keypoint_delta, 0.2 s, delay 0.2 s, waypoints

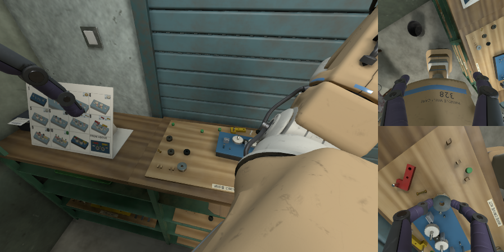R 345 450 365, 0 100 0, -70 0 -71, 32, tips 0 -23 146, 0 26 146. L -189 106 103, 0 100 0, 58 0 81, 126, tips 0 75 146, 0 -74 147. Base. Head -54 40. Camera 544, 0 65 76, 100 0 0

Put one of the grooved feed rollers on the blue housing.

R449484578489500489510500509t500511496i500482495 L499500500501500500501500500 B500500500 E500500
